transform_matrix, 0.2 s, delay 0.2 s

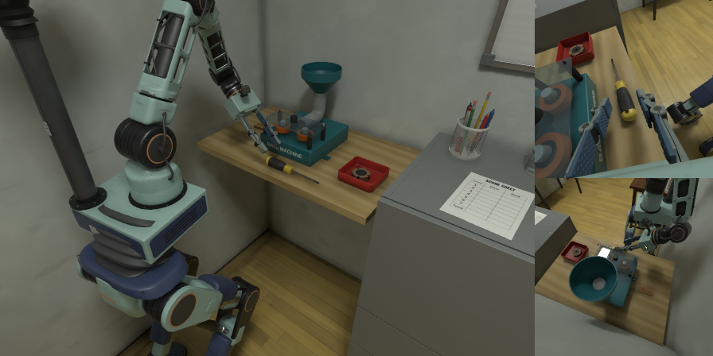R 402 -117 882, -18 -72 -67, -97 24 0, 48. Base. Camera -446 -622 1425, 70 43 -57, 50 -86 -2
matrix: -0.165 -0.970 -0.180 0.402 -0.649 0.244 -0.721 -0.117 0.743 -0.002 -0.669 0.882; gripper: 0.048
base: 0.000 0.000 0.000

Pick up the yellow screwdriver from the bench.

matrix: -0.091 -0.990 -0.107 0.402 -0.640 0.141 -0.756 -0.117 0.763 0.000 -0.646 0.876
